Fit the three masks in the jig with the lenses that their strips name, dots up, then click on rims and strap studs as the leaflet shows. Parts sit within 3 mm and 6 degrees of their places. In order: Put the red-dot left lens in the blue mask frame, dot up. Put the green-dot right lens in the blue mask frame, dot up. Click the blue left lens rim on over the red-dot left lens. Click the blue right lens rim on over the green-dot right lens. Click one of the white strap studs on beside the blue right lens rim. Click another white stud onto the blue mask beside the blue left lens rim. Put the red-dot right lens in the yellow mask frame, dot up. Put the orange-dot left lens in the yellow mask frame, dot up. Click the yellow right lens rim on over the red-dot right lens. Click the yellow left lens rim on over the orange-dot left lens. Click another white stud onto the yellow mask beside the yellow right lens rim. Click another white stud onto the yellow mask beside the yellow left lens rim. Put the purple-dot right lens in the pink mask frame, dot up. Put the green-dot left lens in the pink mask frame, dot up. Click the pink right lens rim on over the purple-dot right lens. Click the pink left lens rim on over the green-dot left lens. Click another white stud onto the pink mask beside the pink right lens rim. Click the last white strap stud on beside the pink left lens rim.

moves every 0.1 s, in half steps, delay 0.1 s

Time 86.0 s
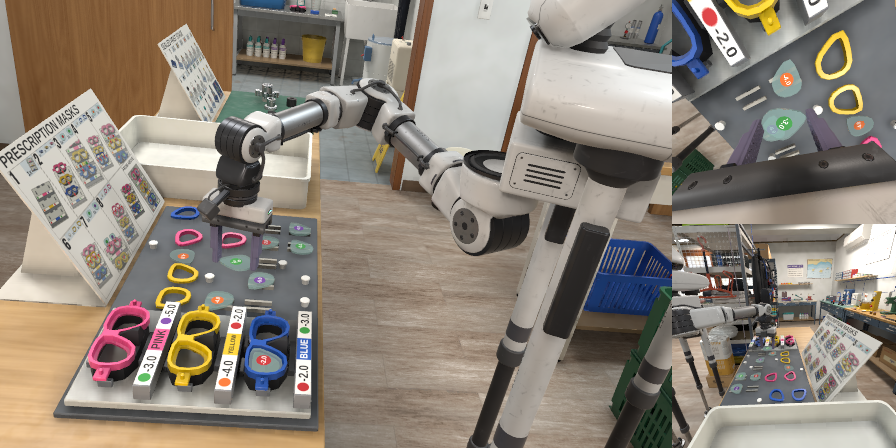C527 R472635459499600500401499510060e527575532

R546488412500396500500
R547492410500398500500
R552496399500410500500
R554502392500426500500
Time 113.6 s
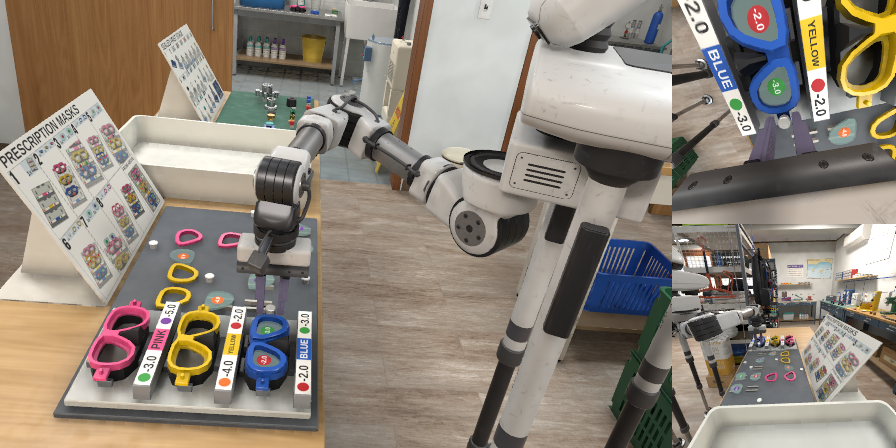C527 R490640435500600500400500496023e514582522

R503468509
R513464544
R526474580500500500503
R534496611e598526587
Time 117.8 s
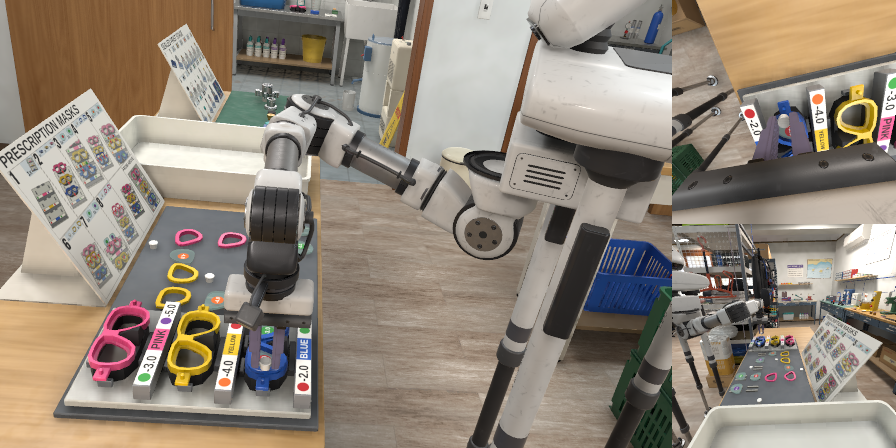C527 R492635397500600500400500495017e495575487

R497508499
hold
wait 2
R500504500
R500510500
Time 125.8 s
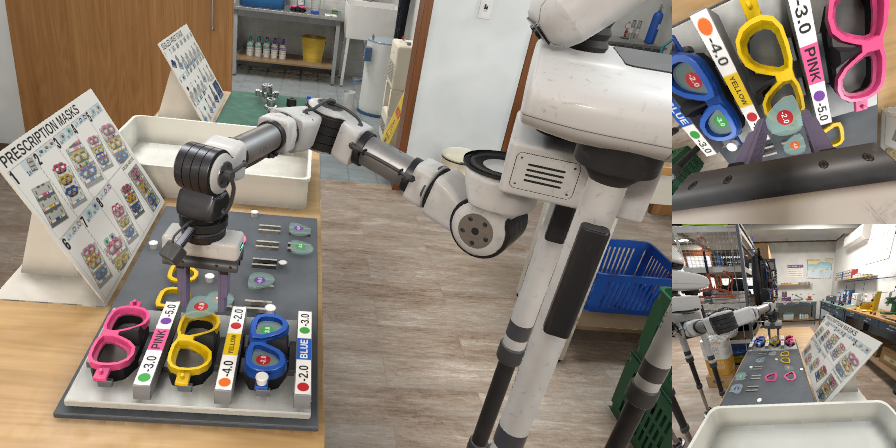C527 R464635426500600500400500505048e502582507

R500508500
hold
hold
hold
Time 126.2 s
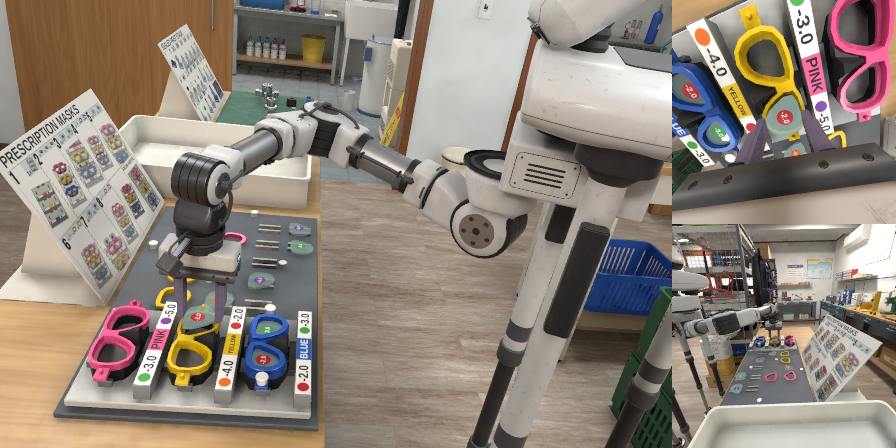C527 R464638424500600500400500505048e501583506

R500506500
R497512499
R497512499
R499508498499502498510
R502502499500502500506
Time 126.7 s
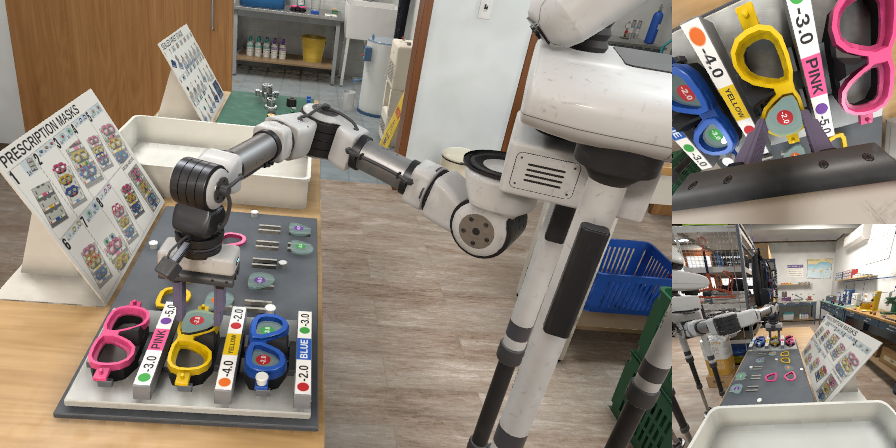C527 R463639424500600500400500505048e501584506

R500500500500500500500
hold
hold
hold
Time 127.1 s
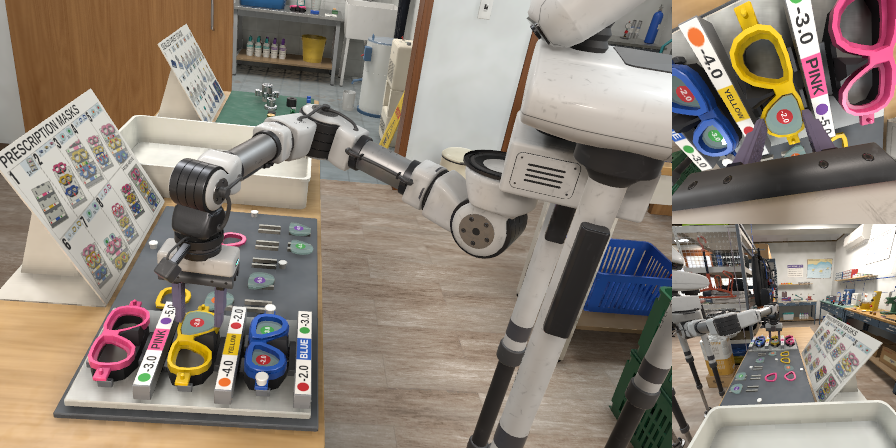C527 R463640424500600500400500505054e501584506

R500498500
R501484502
R497468510500504500500
R486464539500522500500
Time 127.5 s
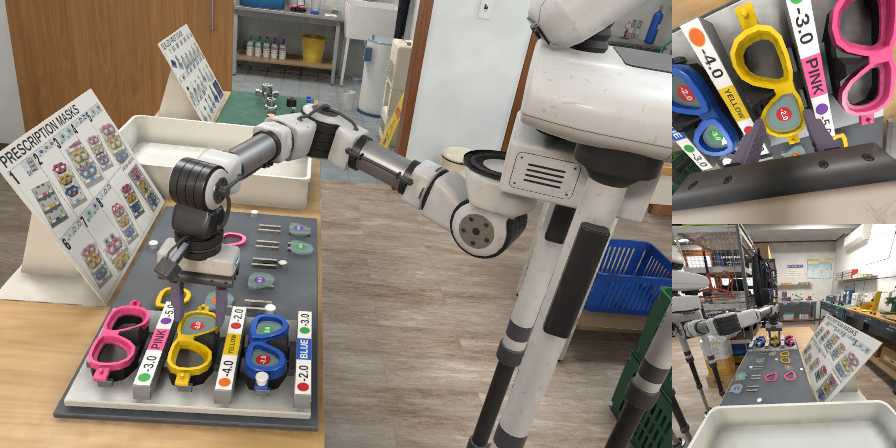C527 R463639424500600500400500505054e501584506

R475470568500546500500
R473482579500572500500
R474492572500588500500
R477500563502596499500
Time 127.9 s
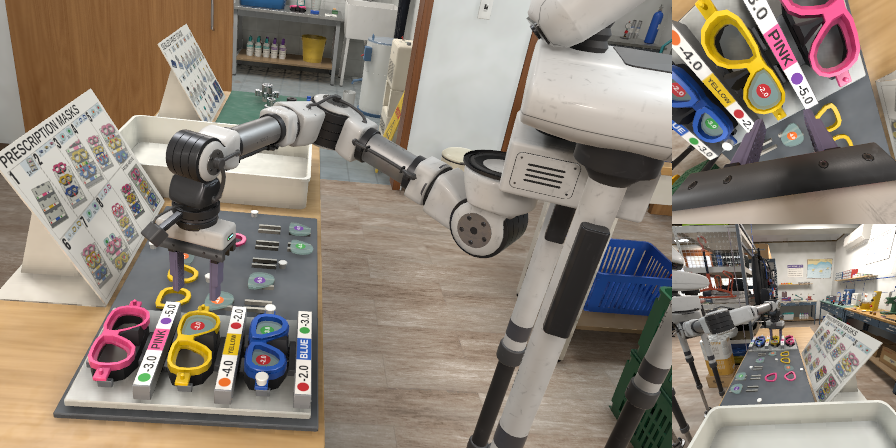C527 R459633435500600499406500534054e506580512

R478502559502598499500e524490526
R479504556500598500500
R481506553500598500500
R481508553500598500500
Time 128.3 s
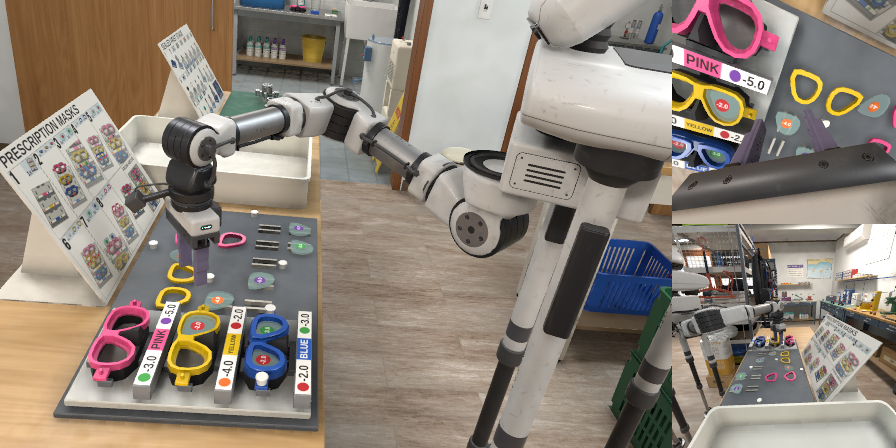C527 R455633447501600500448501586054e511577518

R481510553502598499500
R479512556502600499500
R481514555500600500500
R481512555501598502500
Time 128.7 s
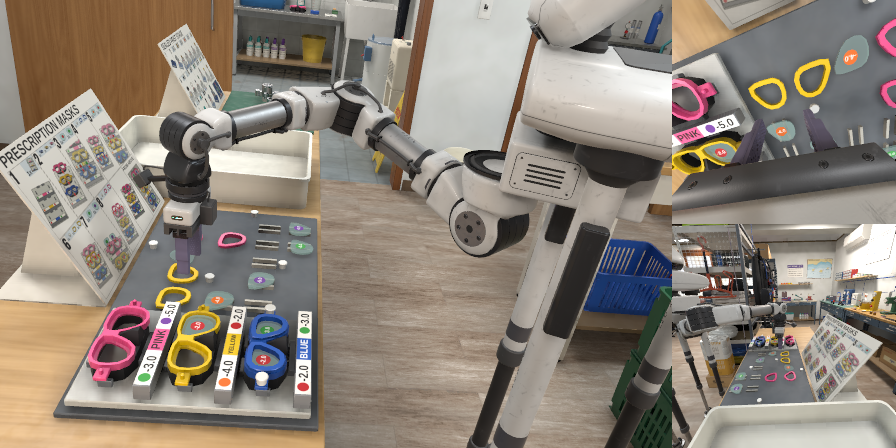C527 R450635460501600500524500597054e516574522

R481512553501598502500
R481514555502598499500
R478516559500598500500
R473518573500592500500
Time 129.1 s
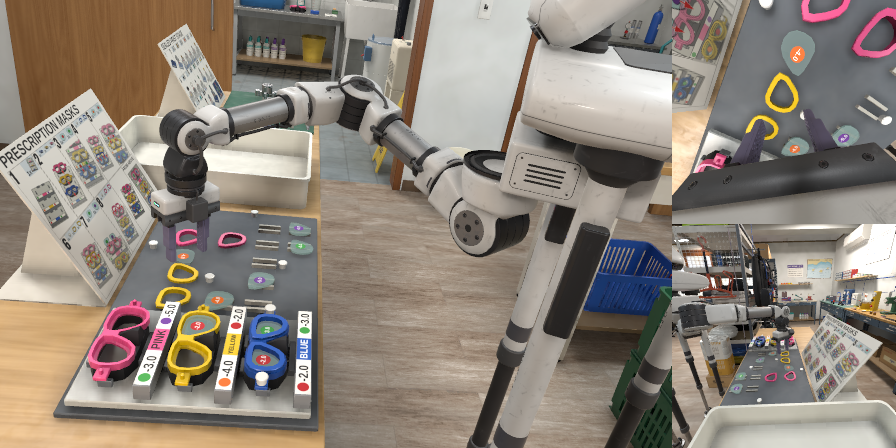C527 R447638470500600500575500566054e518572524

R468522585500580500500
R473530579502550499500
R479536560502522499500
R488528534
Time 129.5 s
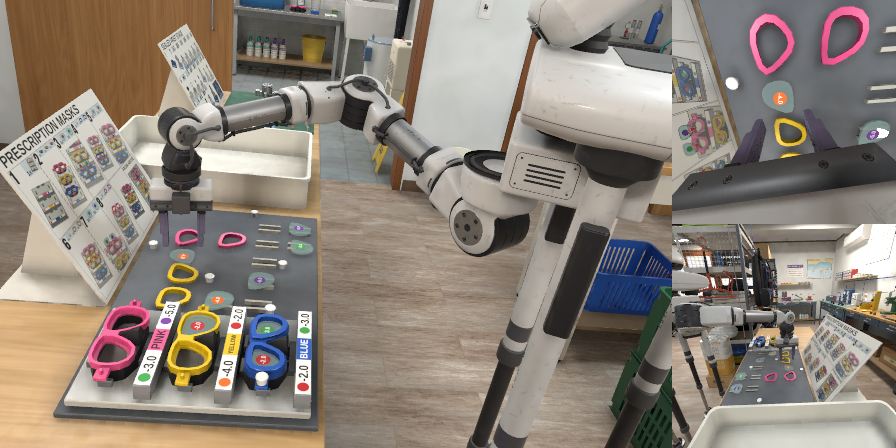C527 R441642485501600500598500518054e520573526

R496518512
hold
R500502500
R500500500
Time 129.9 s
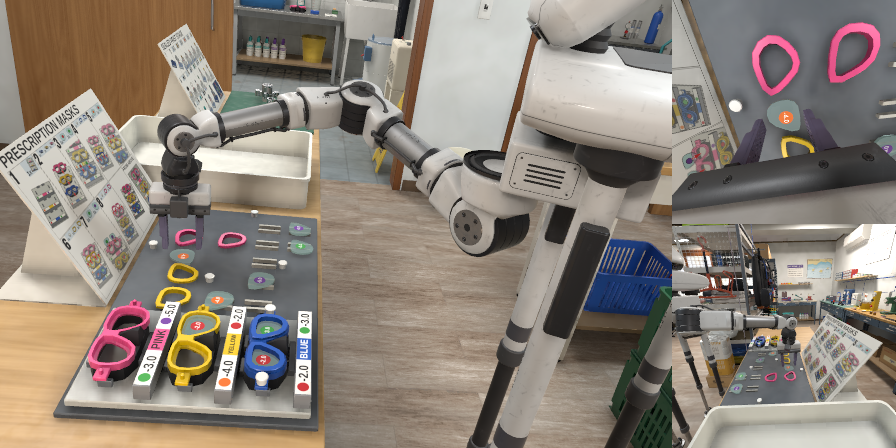C527 R439646489501600500599499516054e520576527

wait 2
R498516501
R498532501
R498532501
R500516500501500502490
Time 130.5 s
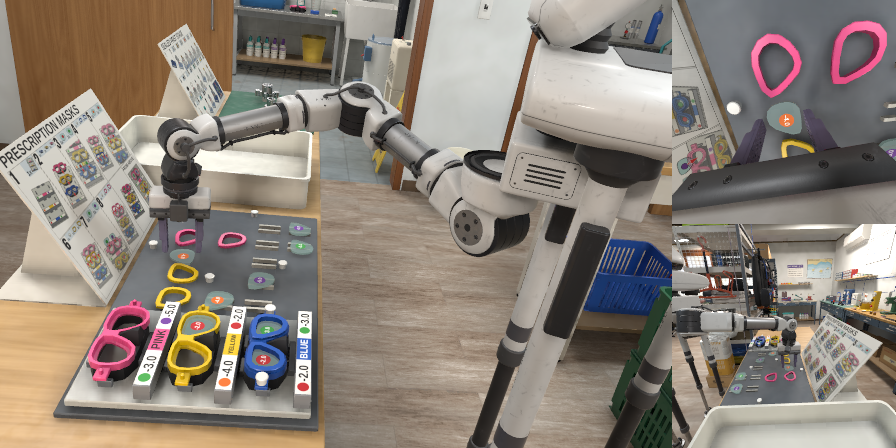C527 R439649489501600500599499516054e520577527

R500504500
hold
hold
hold
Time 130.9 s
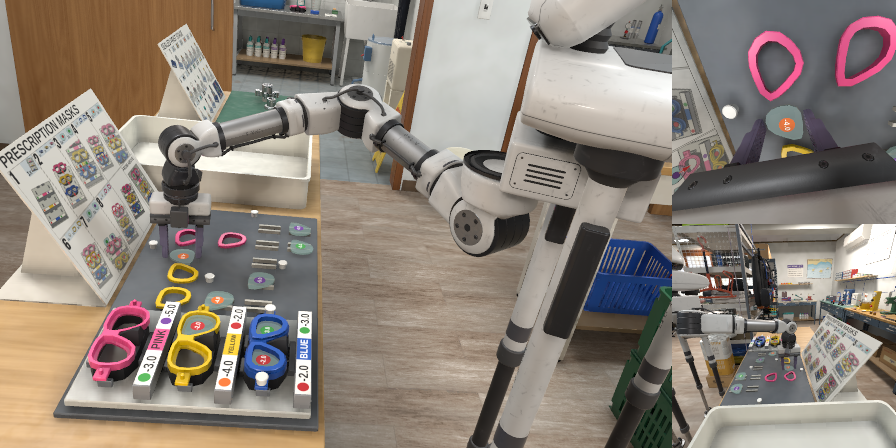C527 R439651489500600500599500516053e520578527

hold
R500496500
R502474495500500500495
R505450483500494500500
R514440449500470500500
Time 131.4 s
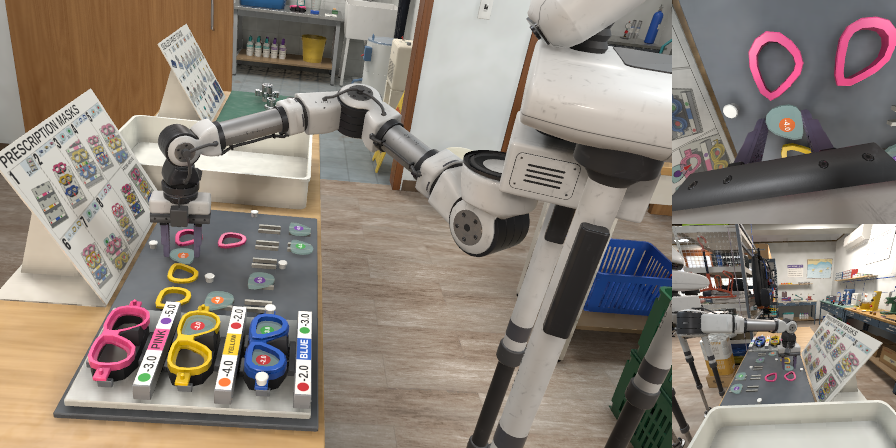C527 R439650489500600500599500516048e520577527

R523444416499442498500
R526460404499416498500
R525472413500402500500
R524482422498398501500
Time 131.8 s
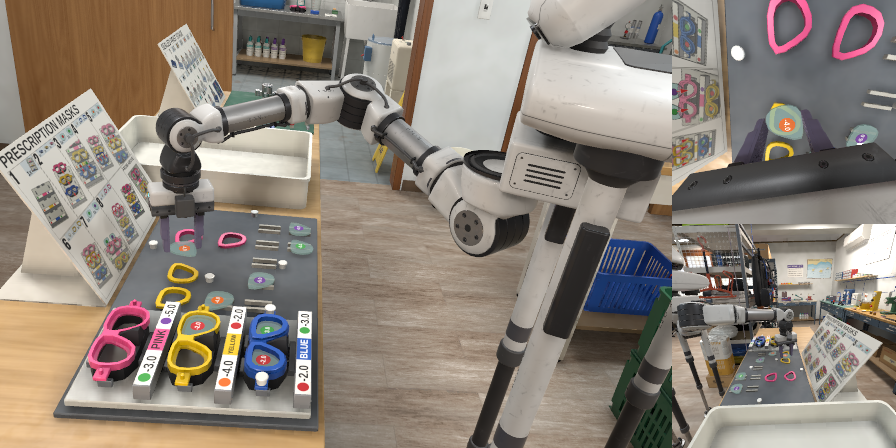C527 R443639475500600500587500549048e519572523

R522482424499396498500e478516485
R521484427499396498500
R521484427500396500500
R519486428500396500500
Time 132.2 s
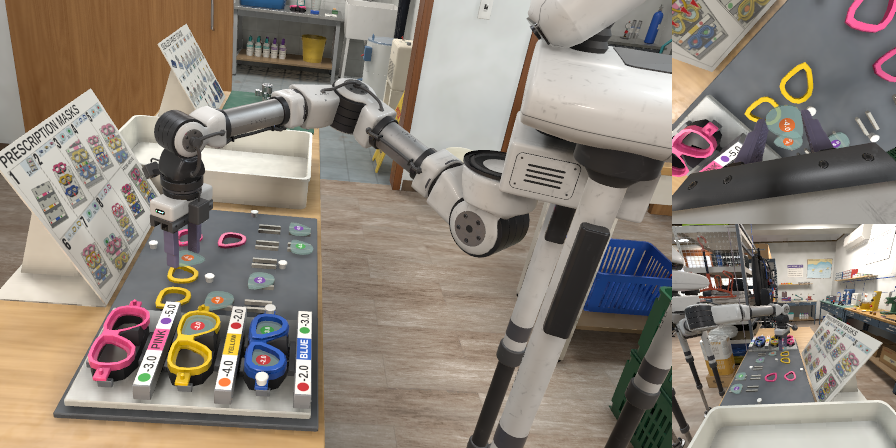C527 R448635460500600500532500595048e514574520

R521488427500396500500
R520492425499396498500
R521496427499396498500
R522498424500396500500
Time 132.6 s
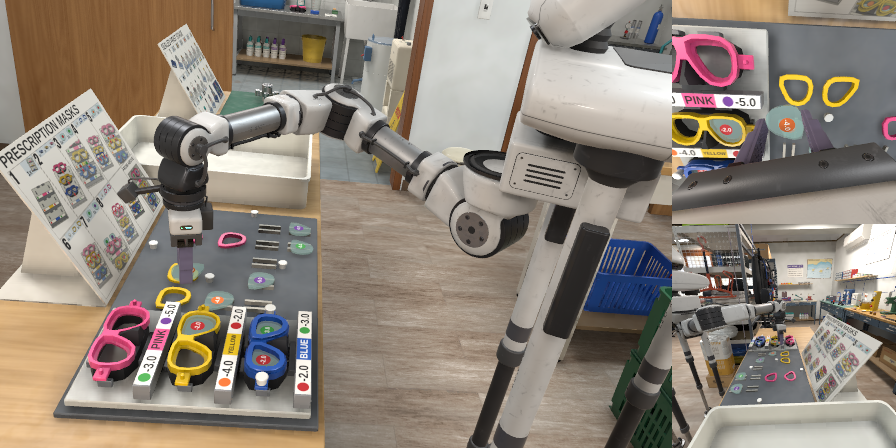C527 R452633445500600500460500592048e509576515

R522500424498396501500
R524500422500396500500
R524500417499398498500
R527500402500406500500
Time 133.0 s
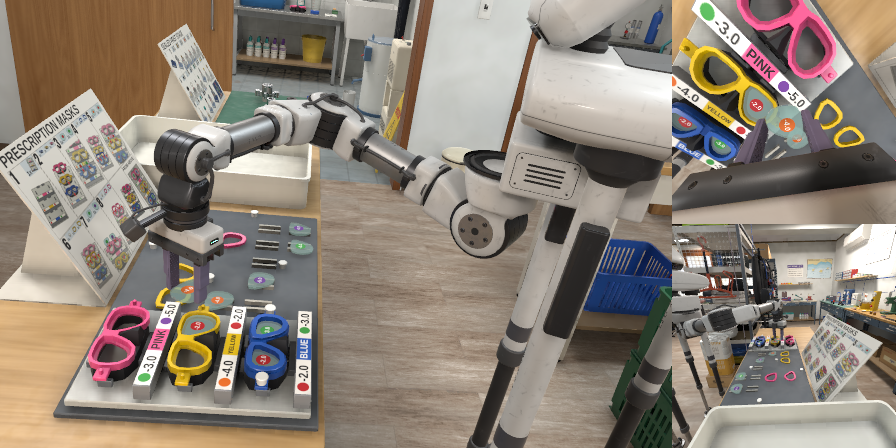C527 R457633430500600500409500542048e503579507

R531504390500422500500
R529516401500452500500
R521528427500480500500
R510526463498496501500
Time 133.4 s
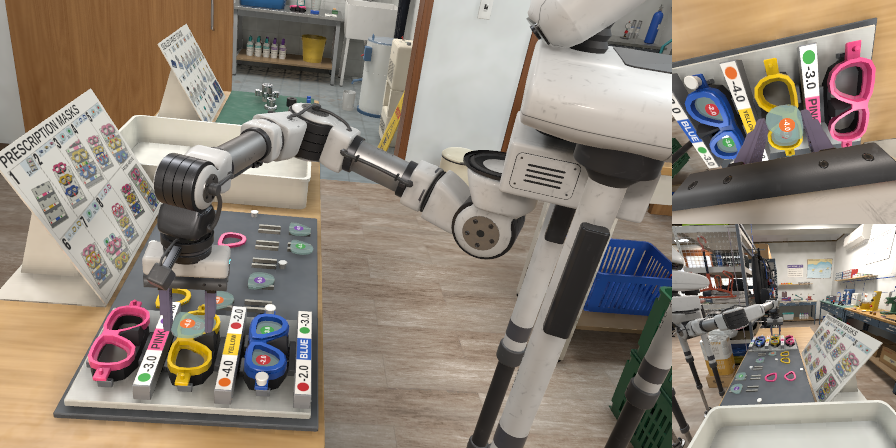C527 R463634409500600501401500489048e496581493

R504516486
hold
hold
hold
